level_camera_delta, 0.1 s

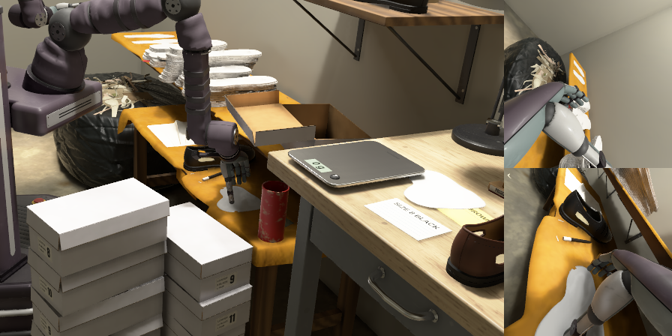R 6 811 1704, 21 98 1, 6 -3 100, 114, tips 15 -23 138, 21 107 141, 4 108 141, -12 108 136, -28 110 119. L -571 405 2315, 94 -17 31, 24 -33 -91, 114, tips 15 24 137, 21 -109 141, 4 -109 141, -13 -110 136, -28 -111 118. Camera 829, 3 40 92, 100 -8 0

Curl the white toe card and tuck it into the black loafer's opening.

R501508500t500500500i500500500m500500500r500500500l500500500 L500500500500500500500
